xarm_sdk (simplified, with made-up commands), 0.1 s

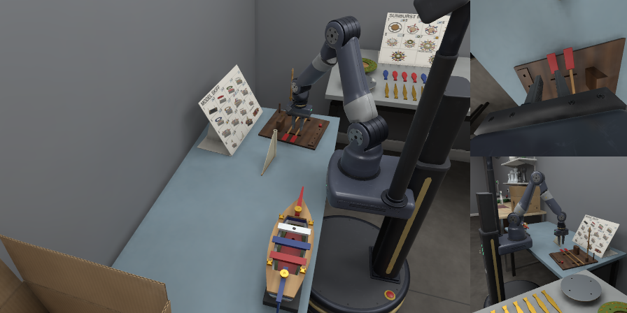R 334 -261 839, 0 1 -100, 98 -18 0, 26. Base. Camera 234 1110 1788, 23 -74 -64, -97 -26 -4
arm.set_servo_cartesian([334.2, -261.1, 839.3, -180.0, -0.5, 79.5])
arm.set_gripper_position(203)
base.move(0.0, 0.0, 0.0)

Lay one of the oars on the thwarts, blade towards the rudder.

arm.set_servo_cartesian([347.4, -322.3, 827.8, -179.8, -0.1, 78.8])
